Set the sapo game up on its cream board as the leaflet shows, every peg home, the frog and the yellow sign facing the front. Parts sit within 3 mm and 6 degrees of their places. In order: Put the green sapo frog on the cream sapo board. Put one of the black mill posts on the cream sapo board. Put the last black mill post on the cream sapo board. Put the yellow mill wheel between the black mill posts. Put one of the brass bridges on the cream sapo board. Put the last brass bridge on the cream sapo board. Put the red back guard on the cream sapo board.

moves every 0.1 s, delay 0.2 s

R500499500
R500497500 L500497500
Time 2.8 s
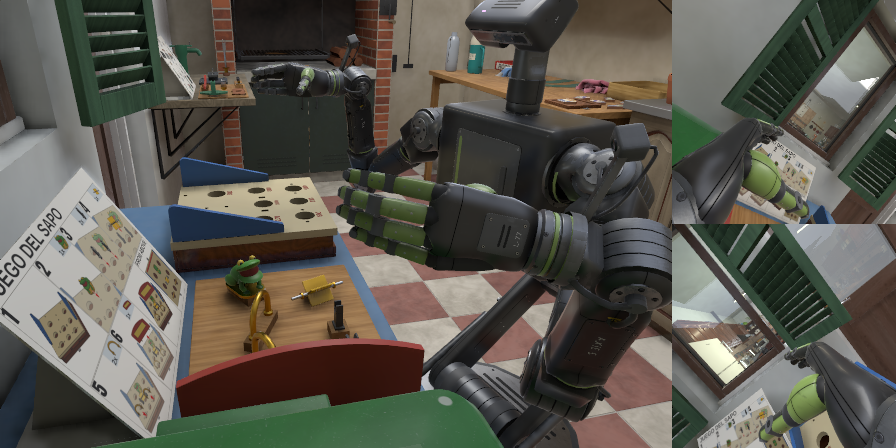C524 R470533520452510413414477545096t515488623i521606624m504606625r487607622l472604602e527606575 L513537361439506579577529557096t515512623i521394624m504394625r487393622l472396602e575609371

R501490499e500491500 L501490499e500491500
R501482499e500483500 L501482499e500482500
R501475500e499476501 L501476499e500477499
R500474500e498474502 L500475500e499476498
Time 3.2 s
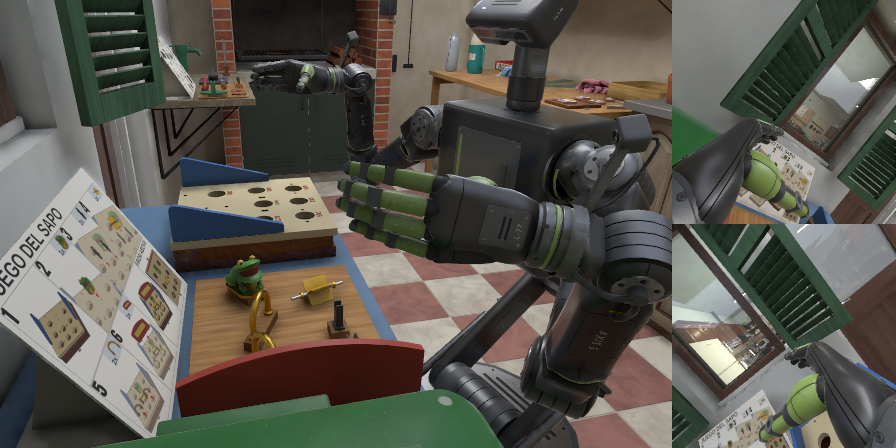C524 R470530519452510413414477545096t515488623i521606624m504606625r487607622l472604602e527604575 L513534361439506579577529557096t515512623i521394624m504394625r487393622l472396602e575607371

R500475500e498475502 L500475500e499477498
R500479500e499479500 L500478500e500479499
R501481500e501482499 L501481499e501481501
R501482499e502484498 L501483499e501482502
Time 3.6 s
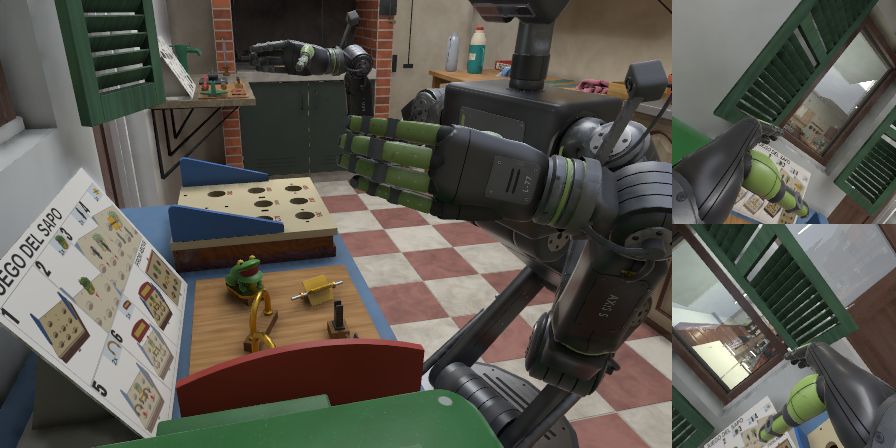C524 R470519520452510413414477545096t515488623i521606624m504606625r487607622l472604602e526591576 L513523361439506579577529557096t515512623i521394624m504394625r487393622l472396602e574595370

R501487499e504489496 L501488500e501487504
hold
hold
hold
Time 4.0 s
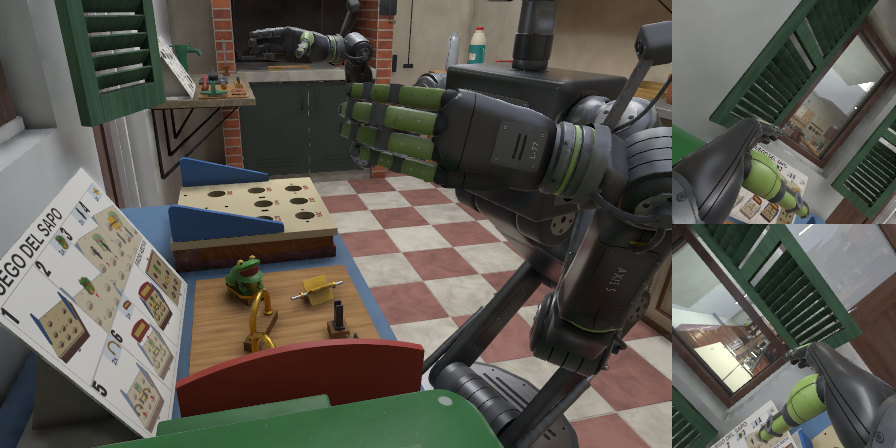C524 R470514519452510413414477545096t515488623i521606624m504606625r487607622l472604602e527586575 L513518361439506579577529557096t515512623i521394624m504394625r487393622l472396602e575590371

hold
hold
hold
R501498497499498500500
R503497491496495499500
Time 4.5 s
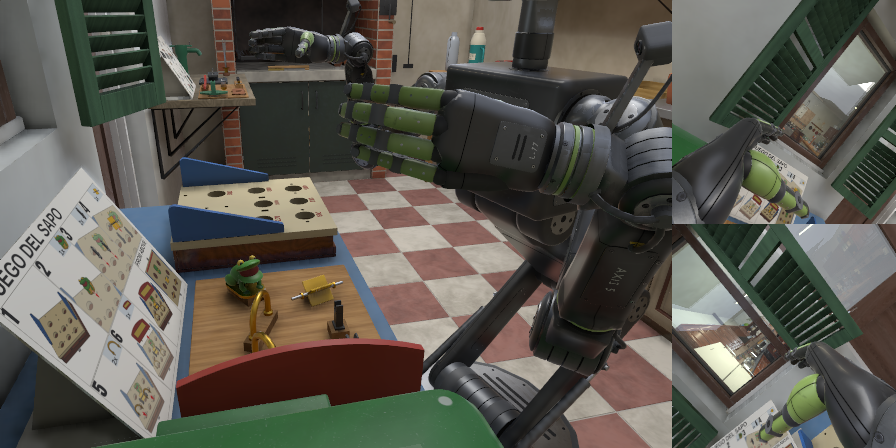C524 R470514519452510413414477545096t515488623i521606624m504606625r487607622l472604602e527586575 L513518361439506579577529557096t515512623i521394624m504394625r487393622l472396602e575590371

R505495484492491498500
R507493478489486498500e497501497
R510491473486482496500e497501497
R514488469482478494500e494502494
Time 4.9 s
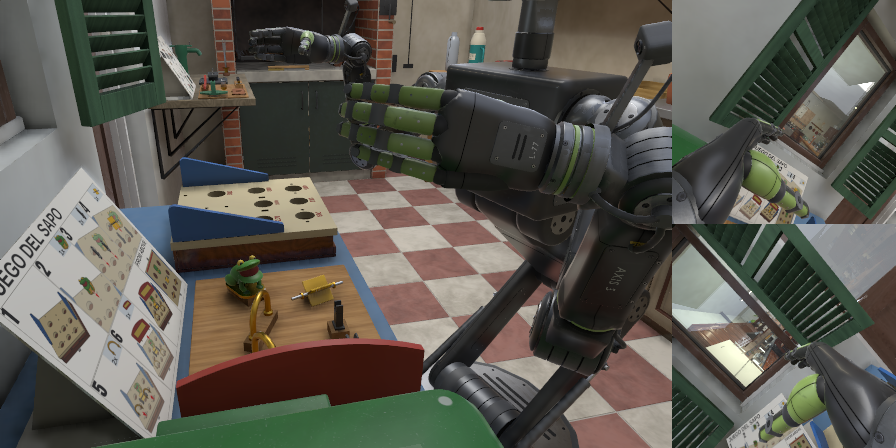C524 R472512513464501407408484535096t515488623i521606624m504606625r487607622l472604602e526586574 L513518361439506579577529557096t515512623i521394624m504394625r487393622l472396602e575590371

R517485468478474492500e492503492
R520482469475470488500e492503492
R522478472472467484500e491502491
R521474477469464480500e490503489
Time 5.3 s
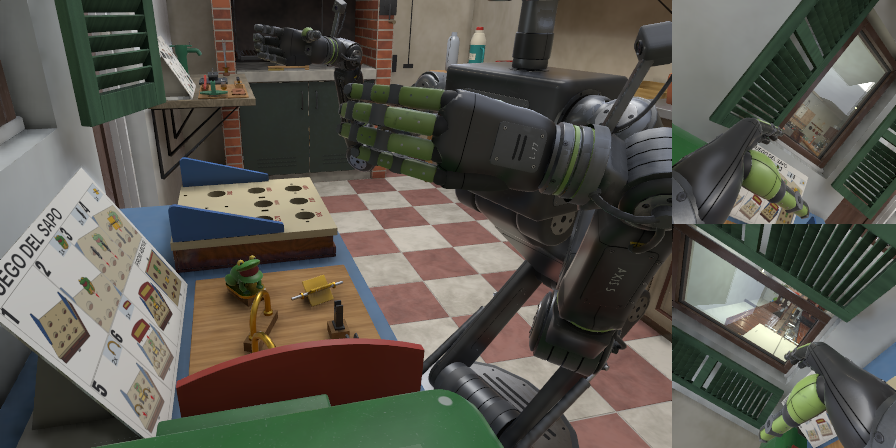C524 R479506500495478403400499505096t515488623i521606624m504606625r487607622l472604602e524587572 L513518361439506579577529557096t515512623i521394624m504394625r487393622l472396602e575590371

R518472483467462476500e489503488
R511472490465461471500e488503487
R501474496465459465500e487502487
R489477499465457460500e487501486
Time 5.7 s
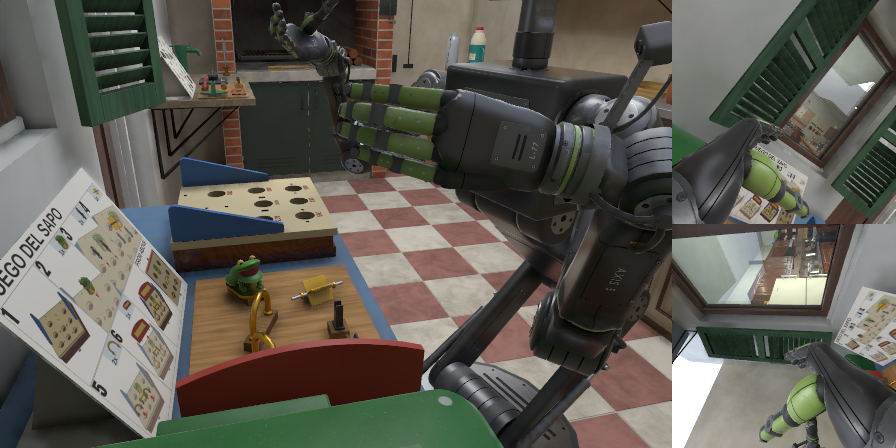C524 R488493492528432432416518448096t515488623i521606624m504606625r487607622l472604602e519588567 L513518361439506579577529557096t515512623i521394624m504394625r487393622l472396602e575589371

R476484499466457456500e487500485
R462495495468458452500e487500484
R451509487470459448500
R445523477472461445500e486497486
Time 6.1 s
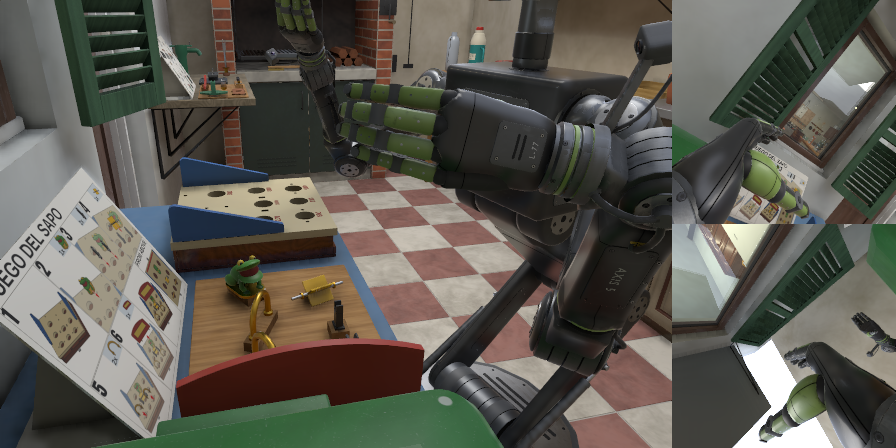C524 R480483494498401490478510403096t515488623i521606624m504606625r487607622l472604602e513588561 L513518361439506579577529557096t515512623i521394624m504394625r487393622l472396602e575589371

R444539466475464443500e486497485
R448555455479468441500e487496486
R458569449482472440500e488494487
R471580445486477440500e488493488
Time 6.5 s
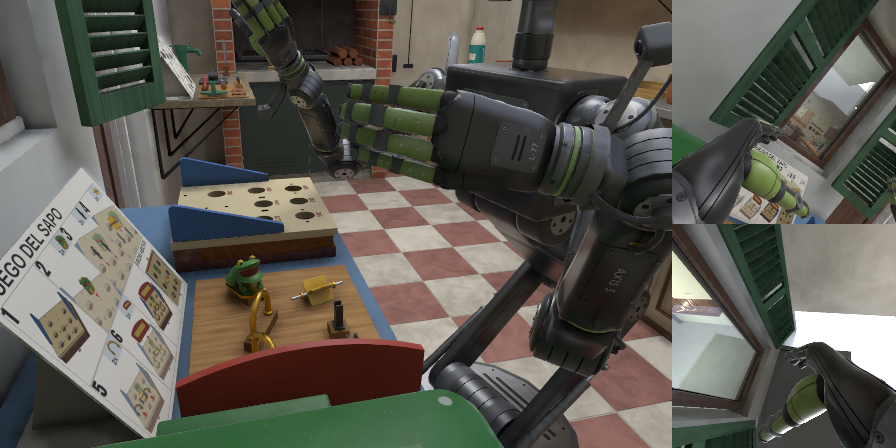C524 R453497482424435504526465410096t515488623i521606624m504606625r487607622l472604602e507587554 L513518361439506579577529557096t515512623i521394624m504394625r487393622l472396602e575590371

R485587445490482441500e488492488
R499591450495487443500e488491488
R509580460501493451500e486489487
R513562471506498461500e484486485
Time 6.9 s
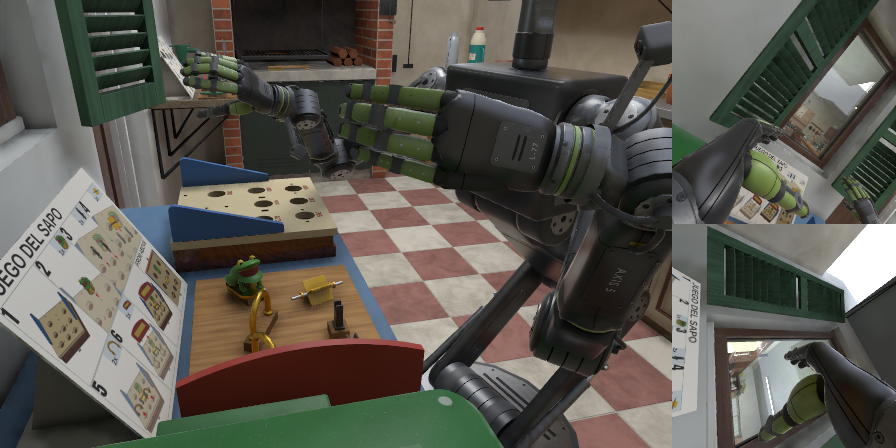C524 R441535457404516479505431427096t515488623i521606624m504606625r487607622l472604602e502585548 L513518361439506579577529557096t515512623i521394624m504394625r487393622l472396602e575590371

R515549479510500469500e484484485
R516544486512502473500e485484486
R517538493512503477500e487485487
R517532497512503480500e489486489
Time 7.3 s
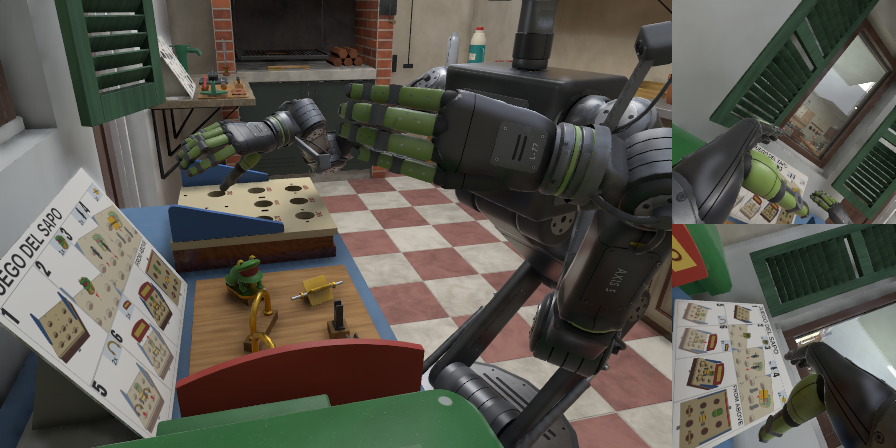C524 R447564444428567481471446421096t515488623i521606624m504606625r487607622l472604602e496580542 L513518361439506579577529557096t515512623i521394624m504394625r487393622l472396602e575590371

R516526501511503484500e491487490
R514520503510503487500e493490492
R511515504508502490500e495492493
R508510504506502493500e496494495
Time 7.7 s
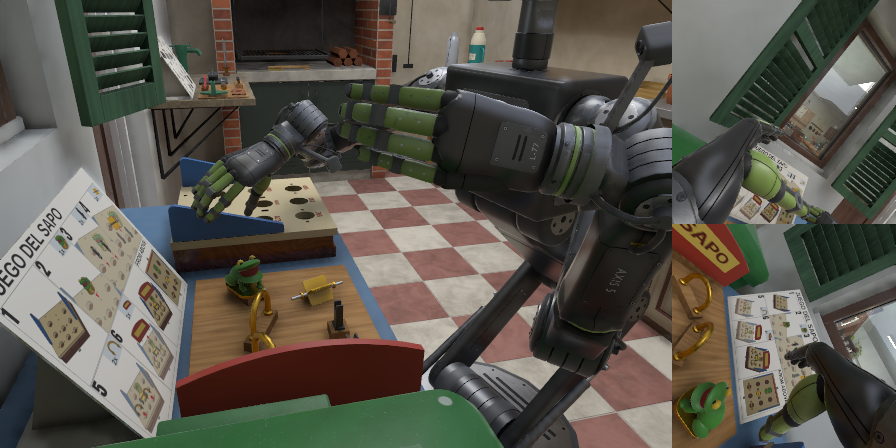C524 R454579444449586497455471415096t515488623i521606624m504606625r487607622l472604602e491574537 L513518361439506579577529557096t515512623i521394624m504394625r487393622l472396602e575590371

R506506503504501496500e498497496
R503501501502500498500e499498498
Re499498499
hold
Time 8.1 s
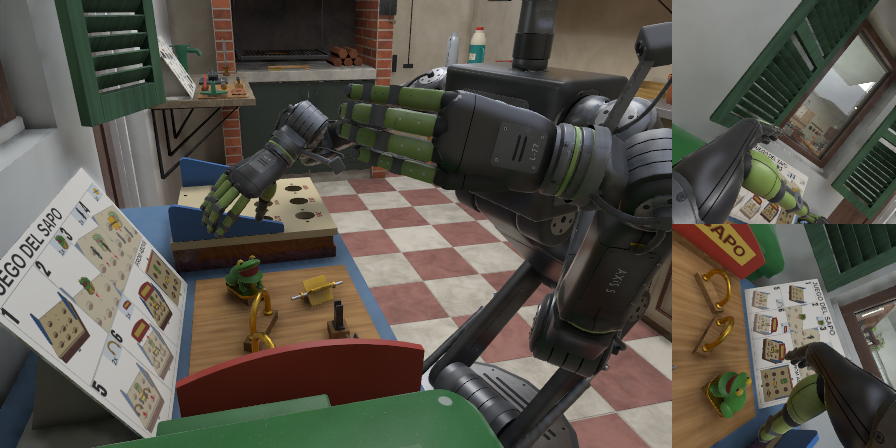C524 R458584445458590506451483414096t515488623i521606624m504606625r487607622l472604602e489572535 L513518361439506579577529557096t515512623i521394624m504394625r487393622l472396602e575590371

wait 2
R501499501
R501498501500501500500t500506501i500494501m500493500r500493500l500495503
R500496501501504498500t500512501i500488501m500488500r500488500l500491505
R499496501502508497500t500513501i500486501m500488500r500488500
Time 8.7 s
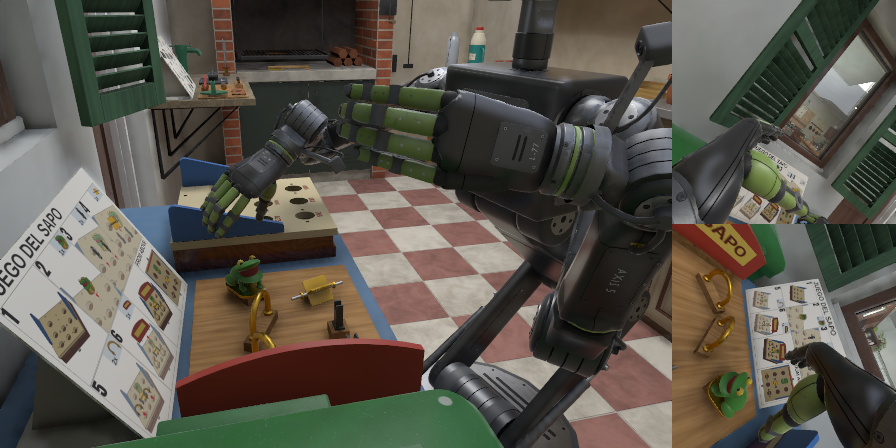C524 R458584445458591506451483414096t515488623i521606624m504606625r487607622l472604602e489571535 L513518361439506579577529557096t515512623i521394624m504394625r487393622l472396602e575590371

R498505502503512495500t500513500i500488500m500488500r500488500l501490504
R497516502504514493500t500505500i500499500m500498500r500494500l501495502
R497523502504514493500t500515500i500493500m500495500r500495500l500495502
R497525502504512494500t500506500i500498500m500499500l500498501
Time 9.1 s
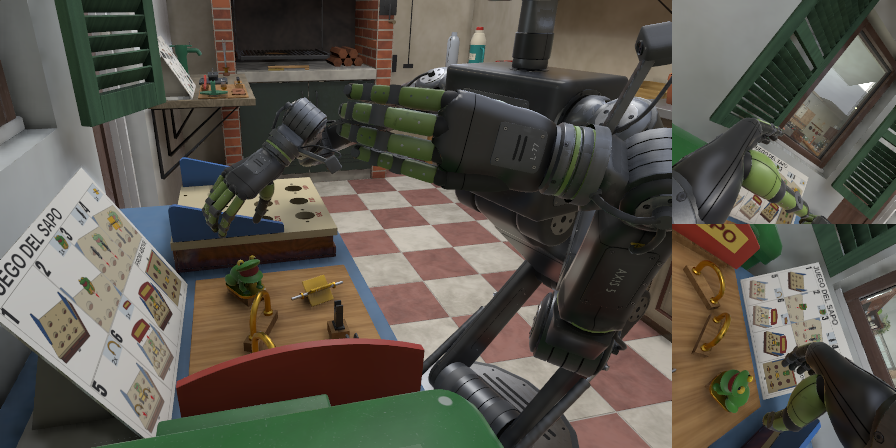C524 R457586446465593514439489421072t515504624i521589626m504591625r488591622l472593608e488571530 L513518361439506579577529557096t515512623i521394624m504394625r487393622l472396602e575590371

R498524502503508496500t500515500i500492500m500495500
R500519502501504498500t500495500i500501500m500498500
R501510501500502500500
hold
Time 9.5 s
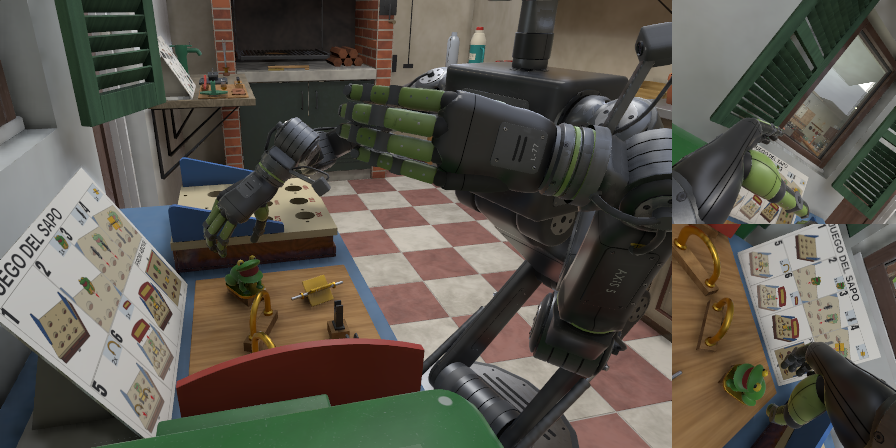C524 R456596446476594523427499431056t515515625i521585626m504588625r488588622l472590609e489574525 L513518361439506579577529557096t515512623i521394624m504394625r487393622l472396602e575590371

hold
R500499501
Rt500499500
hold
R501499502
R501498502
hold
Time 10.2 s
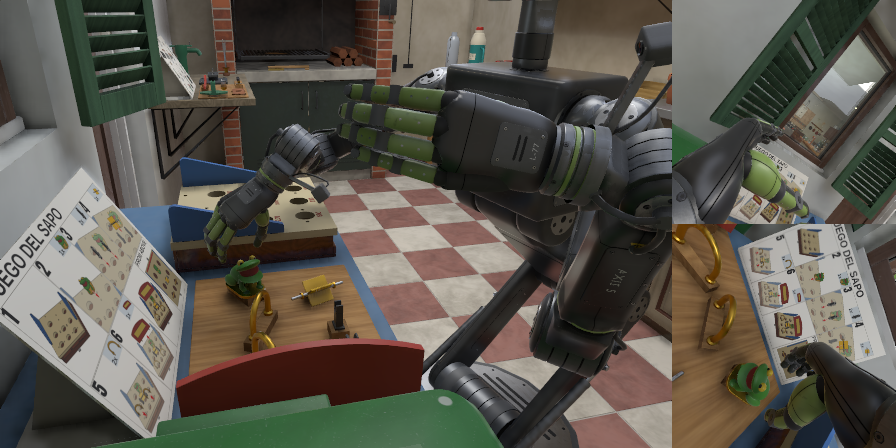C524 R456598446476594523427498432066t515507625i521587626m504588625r488588622l472590609e490576525 L513518361439506579577529557096t515512623i521394624m504394625r487393622l472396602e575590371

hold
R500501501
R500513500
R500525500
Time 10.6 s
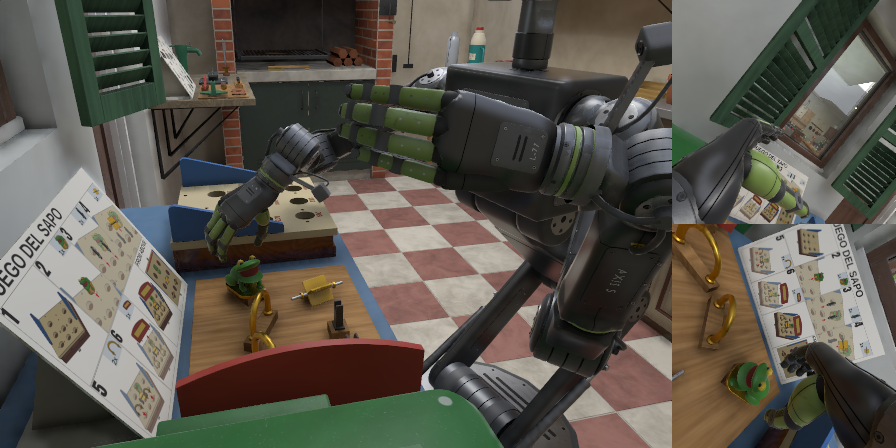C524 R456598447476594523427498432066t515507625i521587626m504588625r488588622l472590609e490576525 L513518361439506579577529557096t515512623i521394624m504394625r487393622l472396602e575590371

R501529500499499500500
R500525500
R500519501
R501513501
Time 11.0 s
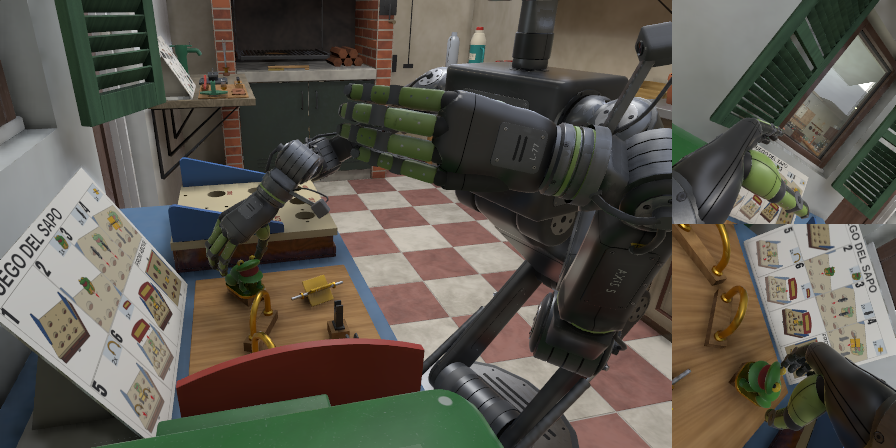C524 R456607446476594523427498432066t515507625i521587626m504588625r488588622l472590609e492580527 L513518361439506579577529557096t515512623i521394624m504394625r487393622l472396602e575590371

R501506501
hold
hold
Rt500504500i500496500m500495500r500495500l500496500
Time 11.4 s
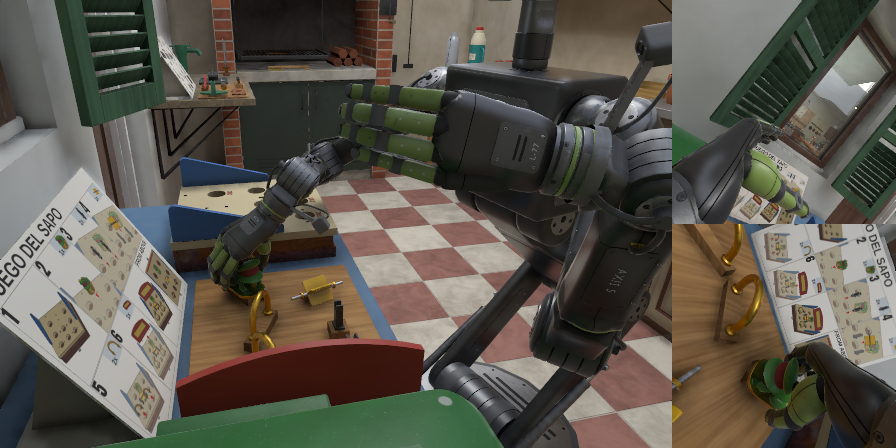C524 R456613446476595522427498432066t515507625i521587626m504588625r488588622l472590609e493582528 L513518361439506579577529557096t515512623i521394624m504394625r487393622l472396602e575590371

hold
R501499500t500504500i500496500m500495500r500495500l500496500
Rt500504500i500496500m500495500r500495500l500496500
Rt500504500i500495500m500495500r500495500l500495500
Rt500504500m500495500r500495500
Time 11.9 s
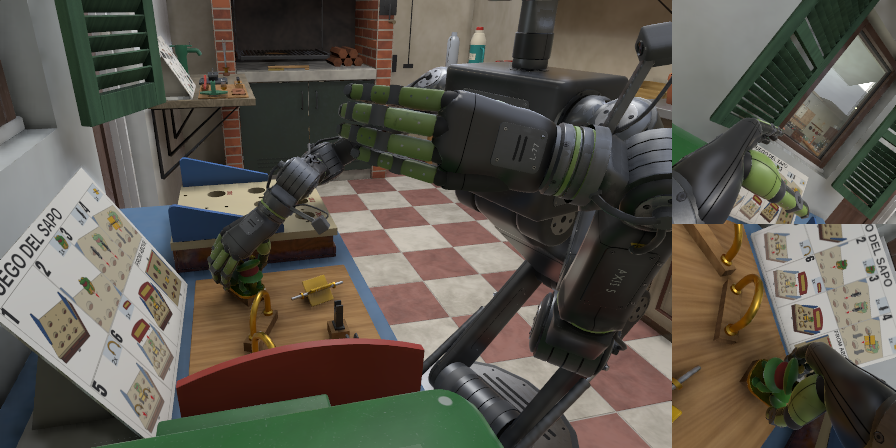C524 R456613446476595522427498432058t515510625i521584626m504583625r488584622l472585609e493582528 L513518361439506579577529557096t515512623i521394624m504394625r487393622l472396602e575590371

Rt500504500i500495500m500495500r500495500l500496500
Rt500499500i500495500m500500499r500495500l500495500
Ri500494500r500495500
Rt500500499i500499500m500499500r500496500l500495500
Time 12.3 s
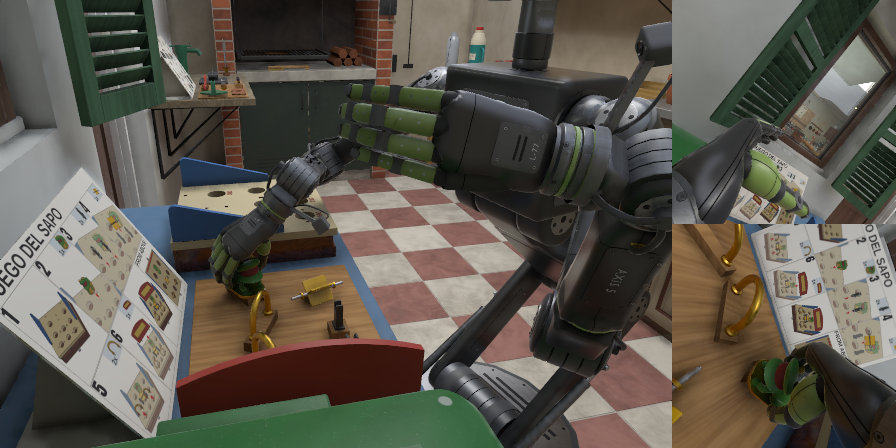C524 R456613446476595522427498432051t515513625i521578626m504579626r488578622l472580609e493582528 L513518361439506579577529557096t515512623i521394624m504394625r487393622l472396602e575590371

Rt501513499i500494499m500495500
Rt501525496i500488497m500492499
Rt502533493i499483496m500490498
Rt502531492
Rt502532492i499481496m500488497r500497500l500498500
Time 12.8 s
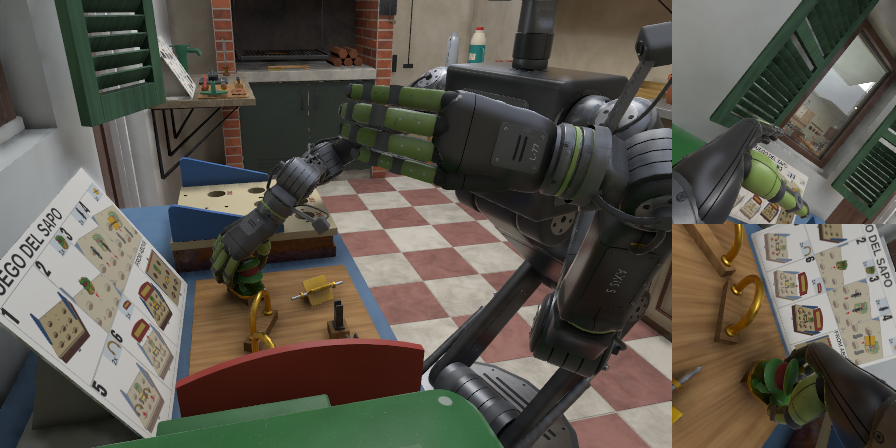C524 R456613446476595522427498432046t515515624i521575625m504578625r488572622l472574609e493582527 L513518361439506579577529557096t515512623i521394624m504394625r487393622l472396602e575590371

hold
Rm501487497
hold
R500496501
R500493501
R500487501e495492499
R500481501
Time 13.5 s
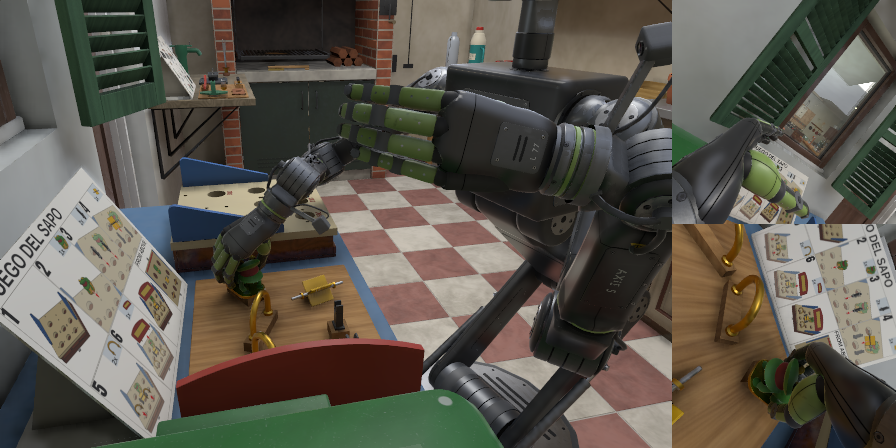C524 R456613446477595523427498432045t515516625i521575626m504578625r488569622l472572609e493582527 L513518361439506579577529557096t515512623i521394624m504394625r487393622l472396602e575590371

R500474500
R500472500
R502479500
R502490500
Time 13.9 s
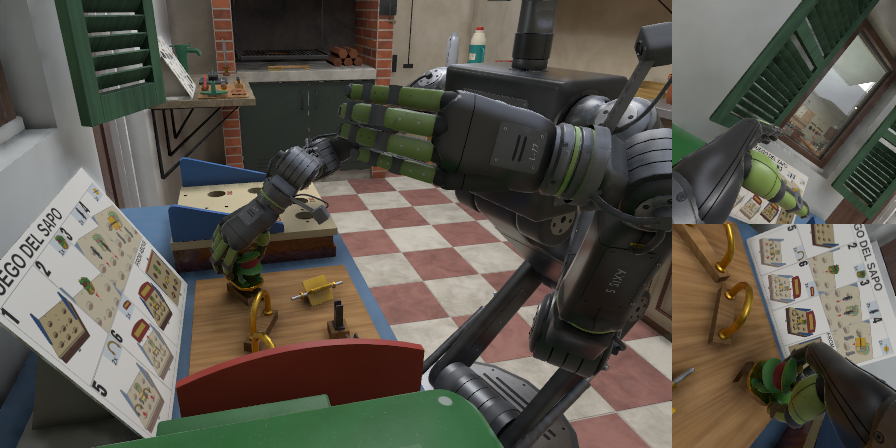C524 R456607446476594523427498432045t516516625i521575626m504578625r488569622l472572609e491579527 L513518361439506579577529557096t515512623i521394624m504394625r487393622l472396602e575590371

hold
hold
R500483501
R500468503500499500500
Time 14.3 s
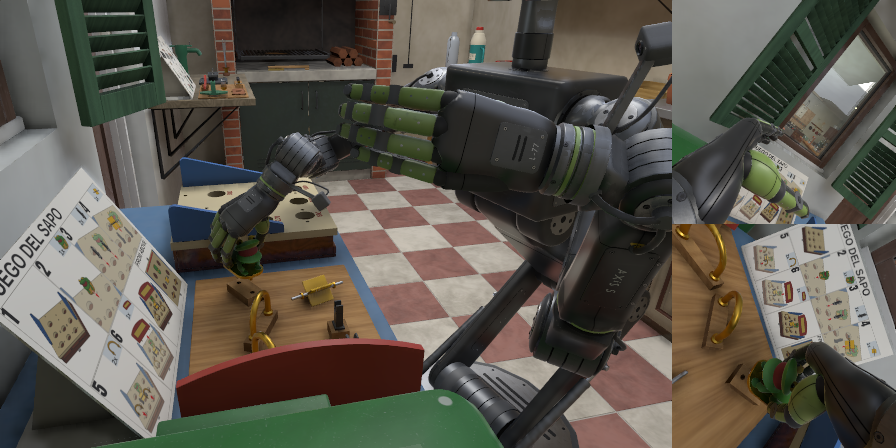C524 R456602446476594523427498432045t516516625i521575626m504578625r488569622l472572609e490577526 L513518361439506579577529557096t515512623i521394624m504394625r487393622l472396602e575590371

R498456509500496500500
R495454516500494499500
R491455526500490499500
R488461533500486499500
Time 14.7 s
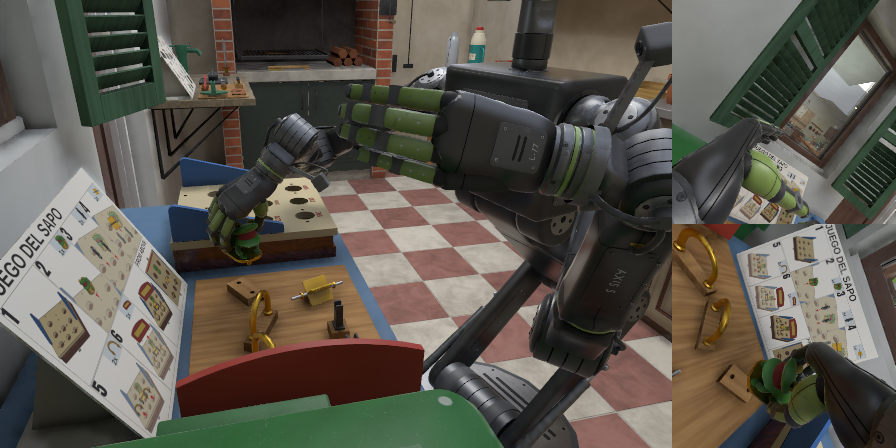C524 R455589449475594522430498429045t516516625i521575626m504578625r488569622l472572609e487570528 L513518361439506579577529557096t515512623i521394624m504394625r487393622l472396602e575590371

R485470539499484500500
R484478542499483500500
R484487543500483499500
R484492543500482499500e514488543
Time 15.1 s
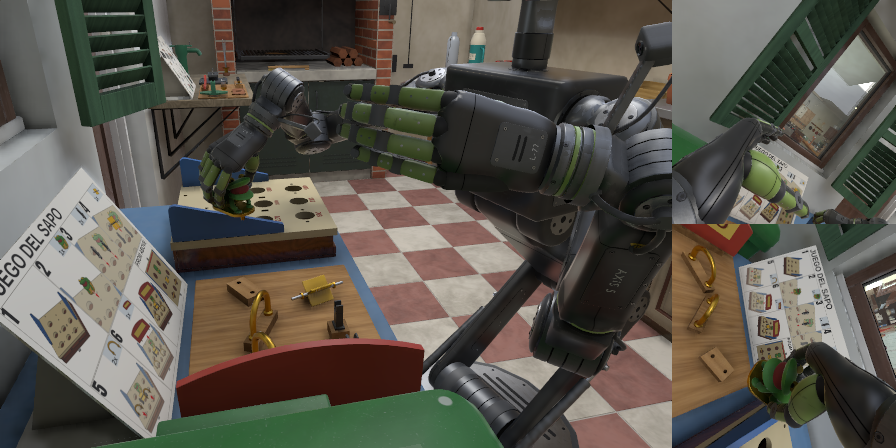C524 R449575463471594517446498416045t516516625i521575626m504578625r488569622l472572609e488564544 L513518361439506579577529557096t515512623i521394624m504394625r487393622l472396602e575590371

R484497542500482499500
R484500543500483499500
R484504542500483499500
R484506542500482500500
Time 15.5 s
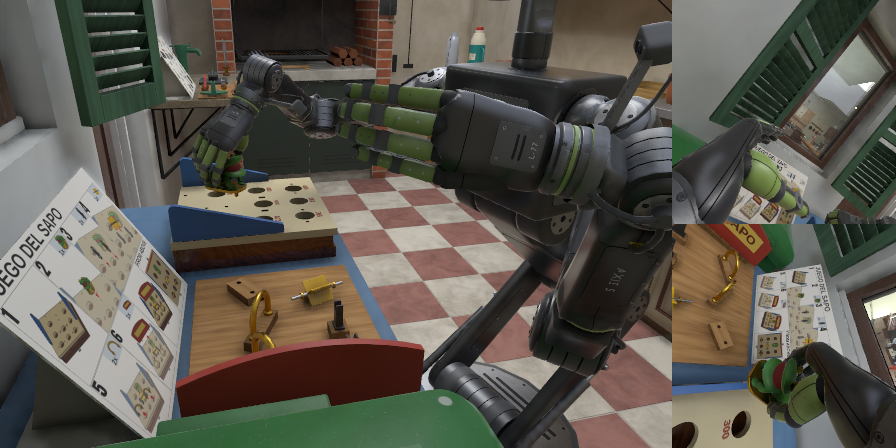C524 R443573479468594510467499405045t516516625i521575626m504578625r488569622l472572609e493560558 L513518361439506579577529557096t515512623i521394624m504394625r487393622l472396602e575589371

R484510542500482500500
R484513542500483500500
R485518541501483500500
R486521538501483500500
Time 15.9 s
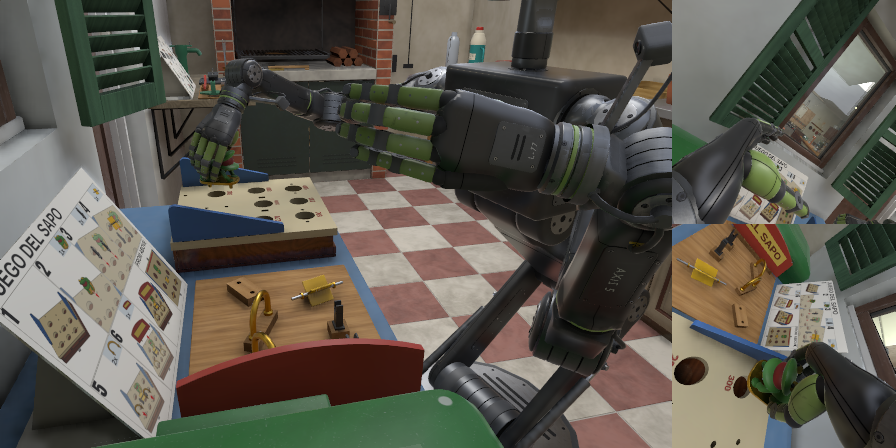C524 R435577497467594502493499400045t516516625i521575626m504578625r488569622l472572609e500558568 L513518361439506579577529557096t515512623i521394624m504394625r487393622l472396602e575590371

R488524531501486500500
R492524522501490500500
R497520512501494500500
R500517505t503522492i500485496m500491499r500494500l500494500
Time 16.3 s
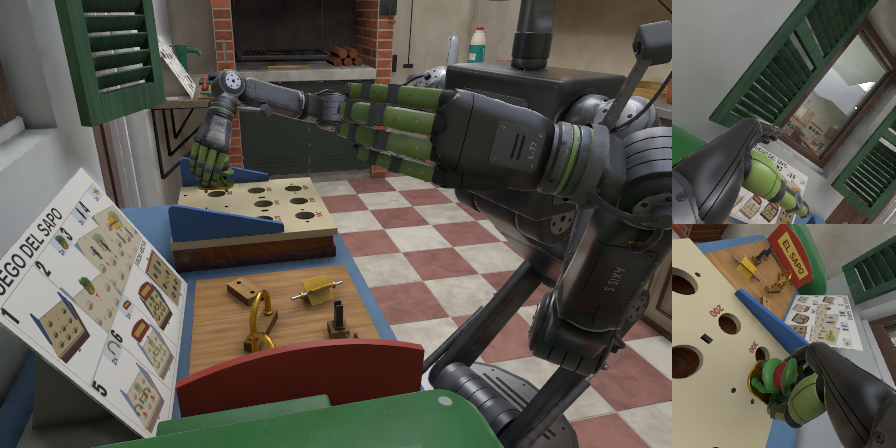C524 R427588514468594494518500402040t516519624i521573625m504576625r488569622l472572609e501560569 L512518361439506579577529557096t515512623i521394624m504394625r487393622l472396602e575589371

R502514501t503509497i500492498r500493500l500492500
Rt504503500i500494499m500498501
Rt504496503i500497500m500502502
Rt504492504i500499501m500504502
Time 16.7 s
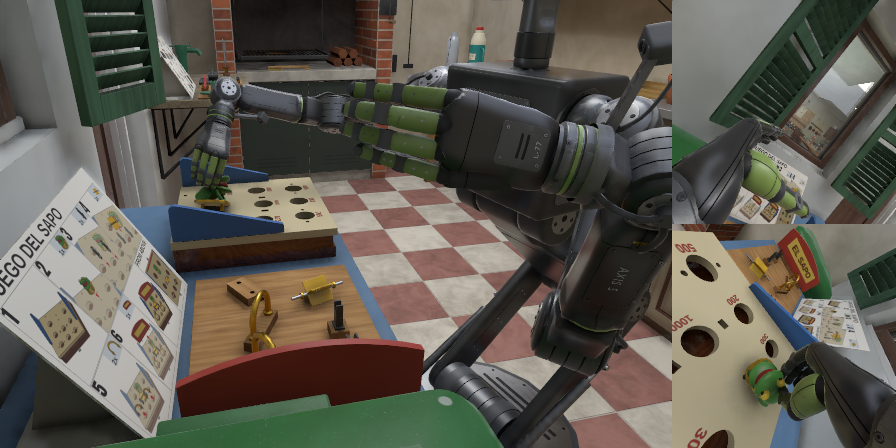C524 R427591517466594493521500402006t512541619i520561623m504562623r488564622l472566609e501561569 L514518361439506579577529557096t515512623i521394624m504394625r487393622l472396602e575590371

Rt504492503i500500501m500504501
R501508501501500499500i500501500r500501500l500501500
R501501502500500500500t504495501i501502500m500502500r500504500l500505500
R502496503t502496501i501504500m500502500r500506500l500507500
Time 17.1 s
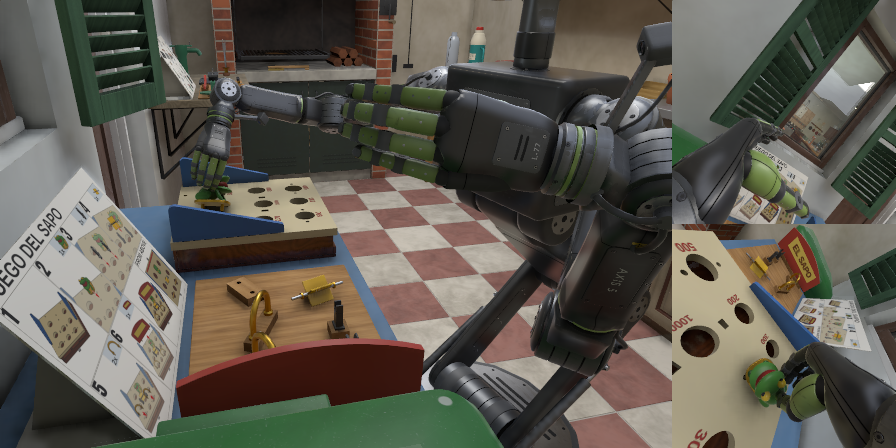C524 R426591516467594493521500402018t512532622i520564625m504565625r488562622l472564609e501561569 L513518361439506579577529557096t515512623i521394624m504394625r487393622l472396602e575590371

R502491502500501500500t501493502i501506501m500505501r500508500l500509500
R502488501t500494501i500506501r500506500
R502488500499500501500t500493500i500507500m500506500r500507500l500506500
R501490501495502500500t500484500i500516500m500515500r500515500l500515500
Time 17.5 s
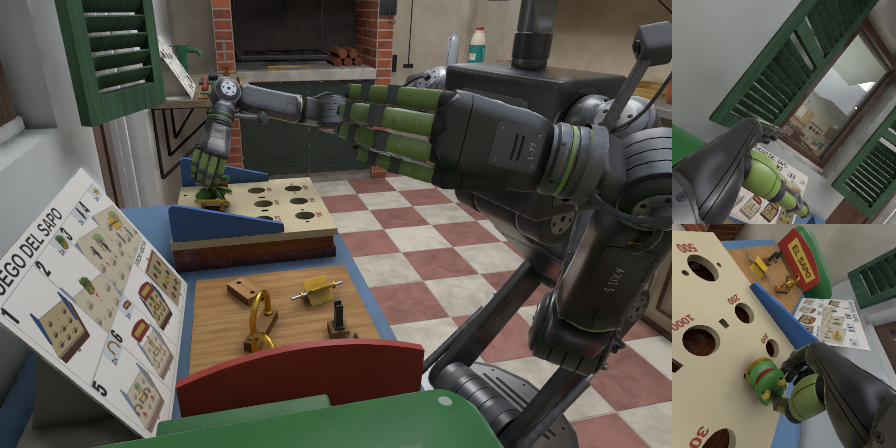C524 R426590517467594493521500402028t515526624i521568625m504569625r488568622l472571609e502560570 L512518361439506579577529557096t515512623i521394624m504394625r487393622l472396602e575590371

R501493504491504499500t500484500i500515500m500515500r500516500l500516500
R500495506488505499500i500511500m500512500
R500496507486506500500
R500497507485507500500
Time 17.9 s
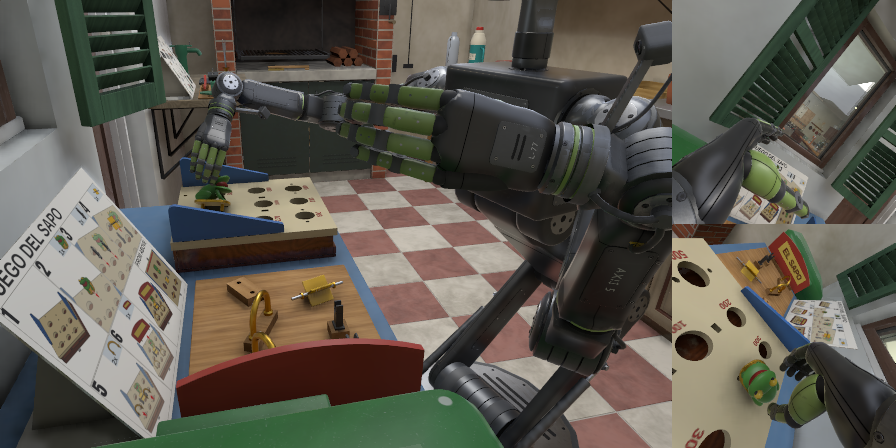C524 R426586518467593487518493402057t515511625i521584626m504583625r488583622l472587610e503560571 L513518361439506579577529557096t515512623i521394624m504394625r487393622l472396602e575589371

R500498507484507499500
R500500507484506499500e512504510
R500502507485506499500
R500503506486506500500
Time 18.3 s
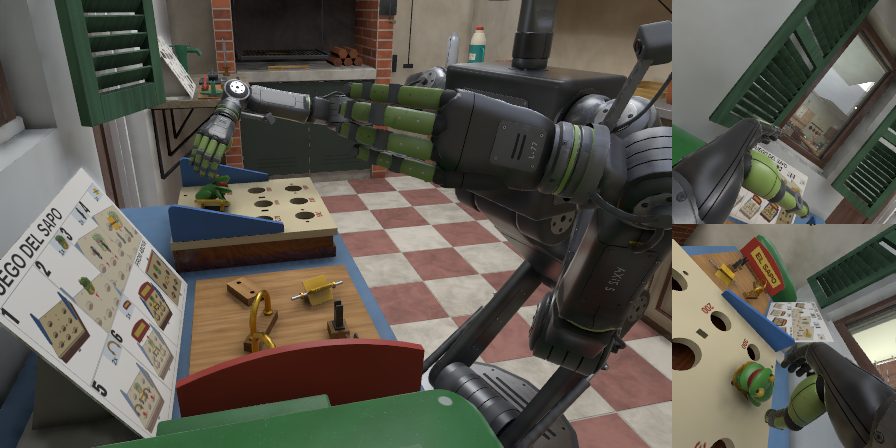C524 R426585521466589470508471405066t515506625i521587626m504587625r488588622l472588609e508561576 L513518361439506579577529557096t515512623i521394624m504394625r487393622l472396602e575589371

R500503505488505500500
R500503504491504499500
R500501503494503499500
R501500501497502500500
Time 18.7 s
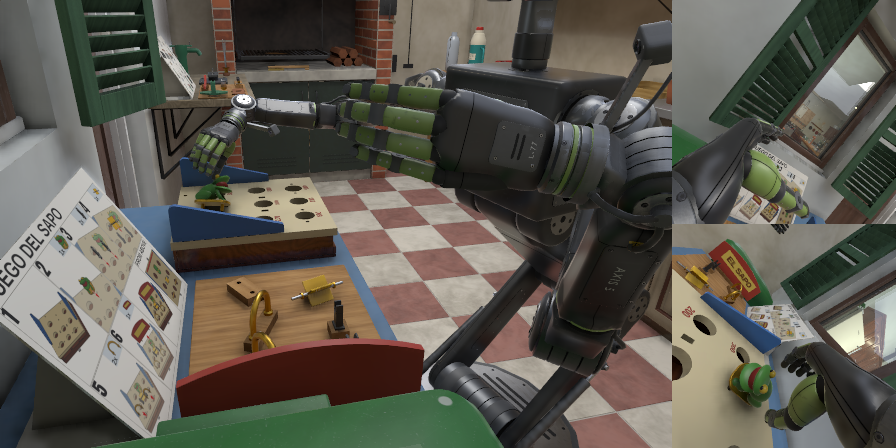C524 R426587523463581455500451413066t515506625i521587626m504588625r488588622l472588609e513564579 L513518361439506579577529557096t515512623i521394624m504394625r487393622l472396602e575590371

hold
hold
hold
hold
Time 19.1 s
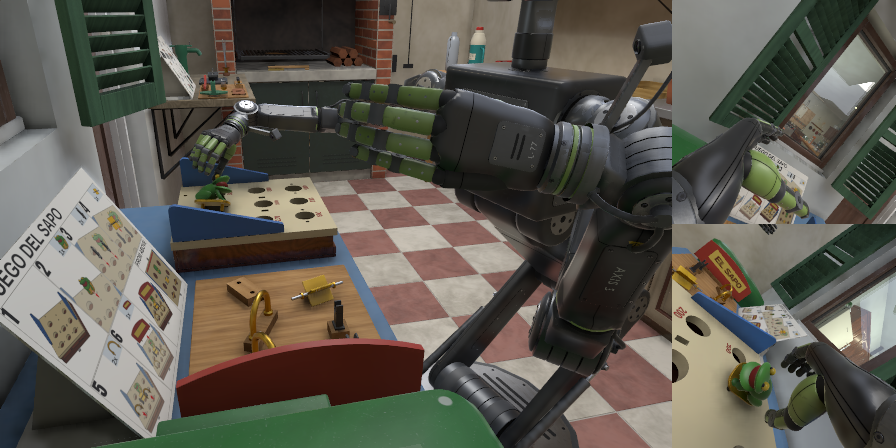C524 R425587524462579451496446416066t515506625i521587626m504588625r488588622l472588609e514566579 L513518361439506579577529557096t515512623i521394624m504394625r487393622l472396602e575590371

hold
R503498498
R503498497
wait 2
R500508495499499500500
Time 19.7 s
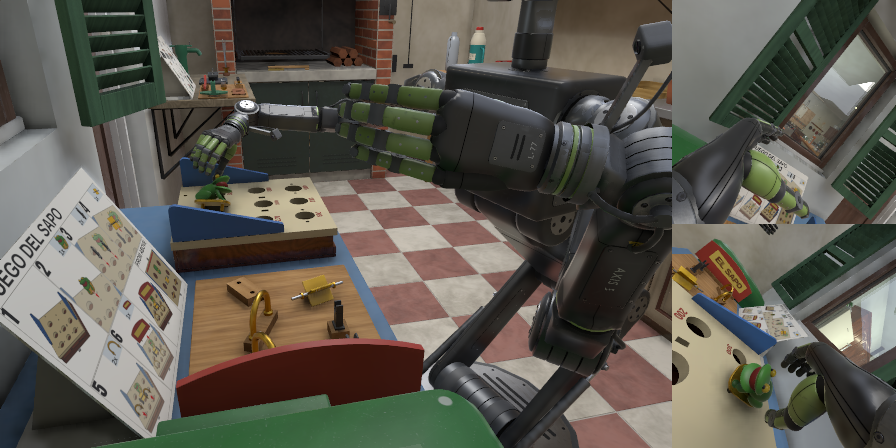C524 R426587523462579451497446416066t515506625i521587626m504588625r488588622l472588609e515566579 L513518361439506579577529557096t515512623i521394624m504394625r487393622l472396602e575590371

R500517490t500501500i500501500r500498500l500499500
R500520487t500506500i500498500m500499500
R500518488t500502500m500498500
R501514490t501506500i500497500l499503499
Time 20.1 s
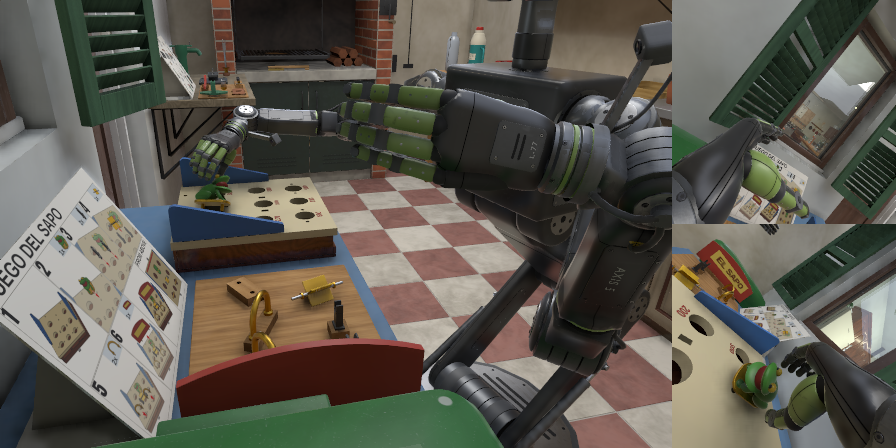C524 R425591521463578450497445416066t515506624i521588626m504588625r488587622l473588610e514569577 L513518361439506579577529557096t515512623i521394624m504394625r487393622l472396602e575590371

R501509493t500499500i500499500
R501504496
Rl500499500
Rl499504499
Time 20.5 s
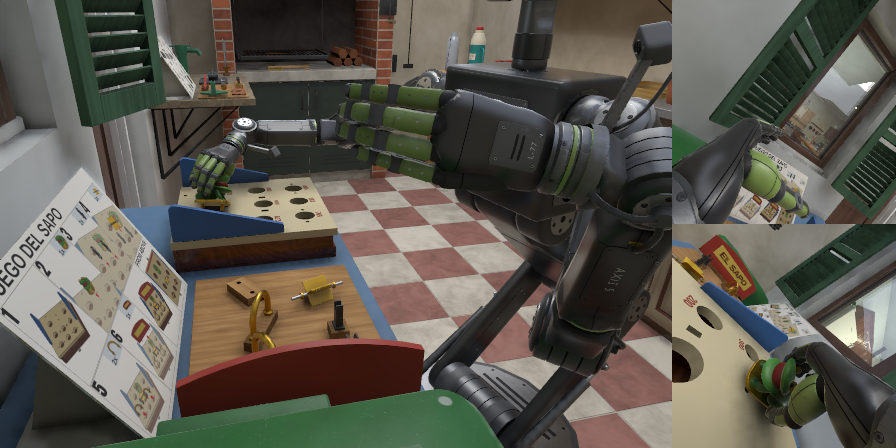C524 R425598517463578450497445416060t515511625i521585626m504586625r488586622l473584611e513573575 L513518361439506579577529557096t515512623i521394624m504394625r487393622l472396602e575590371

Rt500504500i500496500m500495500r500495500l499502498
Rl499504498
Rt500504500i500496500m500495500r500495500l500500499
Rt500504500i500495500m500495500r500495500l500497500
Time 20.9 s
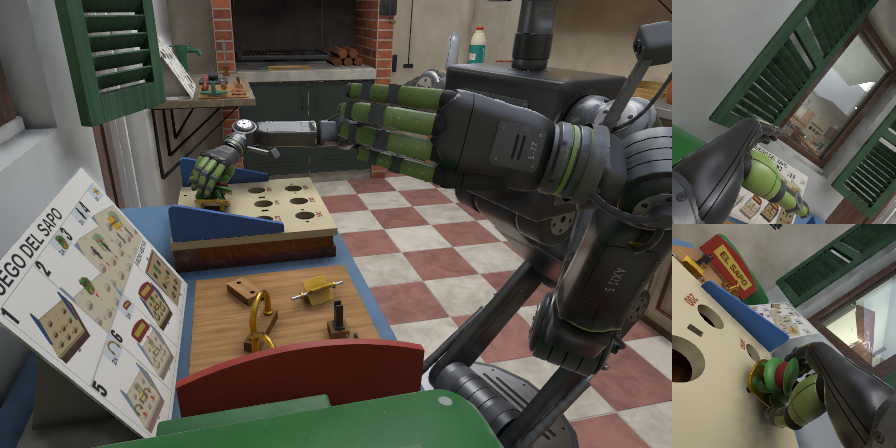C524 R425598517463578450497445416060t515509625i521585626m504585625r488585622l473585610e513573575 L513518361439506579577529557096t515512623i521394624m504394625r487393622l472396602e575590371

Rt500504500i500495500m500495500r500495500l500495500
Rt500499500i500495500m500495500r500495500
Ri500494500m499500500r500495500l500497500
Ri500494500m500501500r500495500l500496500
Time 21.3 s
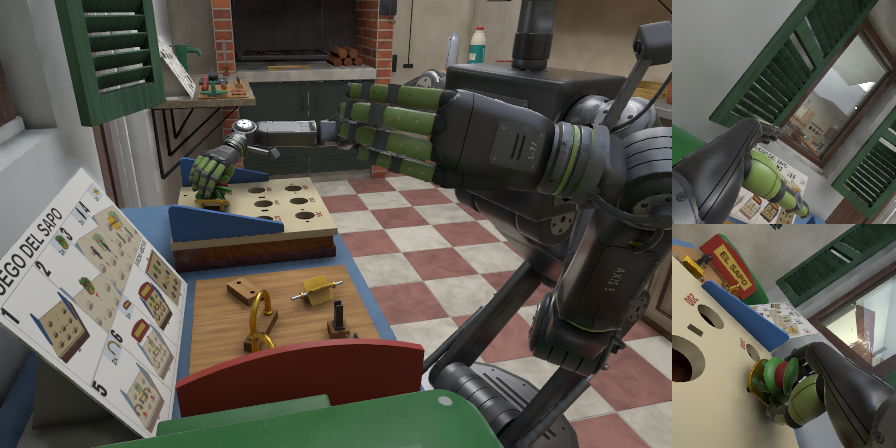C524 R425598517463578450497445416050t515513625i521577626m504579626r488577622l473581609e513573575 L513518361439506579577529557096t515512623i521394624m504394625r487393622l472396602e575590371

Rt500506499i500497499m500498499r500496500l500493500
Rt501519498i499492498m500494499
Rt502530494i499486496m500491498
Rt502532493i499483496m500490498
Rt503532492i499481495m501488497r500498500l500498500
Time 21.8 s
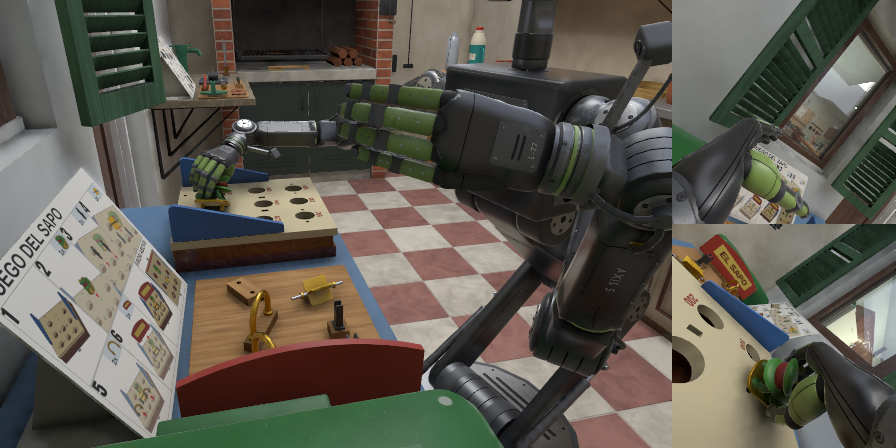C524 R425598517463578450497445416047t515514624i521575625m504578625r488571622l473574609e513573575 L513518361439506579577529557096t515512623i521394624m504394625r487393622l472396602e575590371

hold
Rl500498500
Rt502531492i500481496
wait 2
R501496499501499500500
R502494499503498500500
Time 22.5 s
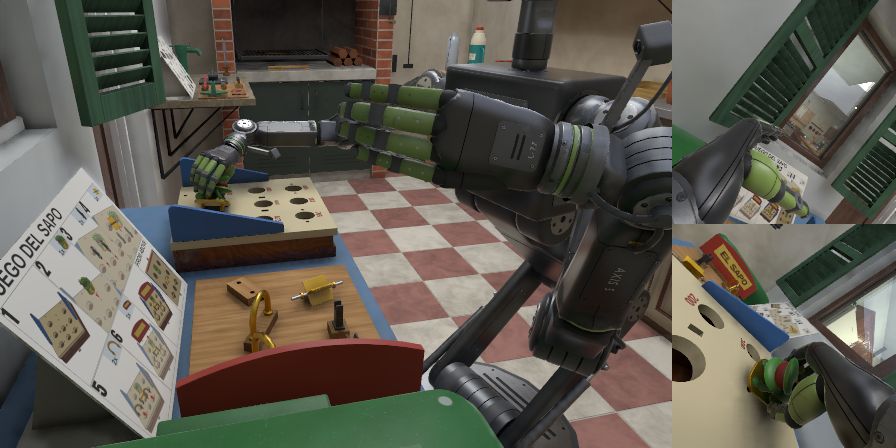C524 R425598517463578450497445416046t515516624i522575625m504578625r488569622l472571609e513573575 L513518361439506579577529557096t515512623i521394624m504394625r487393622l472396602e575590371

R502490499507497501500
R502487500511495502500
R502487499515494502500
R502490499516493501500e488481498
